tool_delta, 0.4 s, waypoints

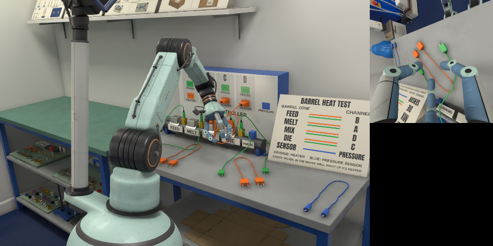R 114 508 1397, 22 78 -59, -8 61 79, 42, tips 0 -29 147, 25 14 147, -25 14 146. Base. Camera 1443, -2 30 95, 100 7 0

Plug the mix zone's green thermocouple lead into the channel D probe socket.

R529518596526541522501t500500500i499500500m500500500 B500500500
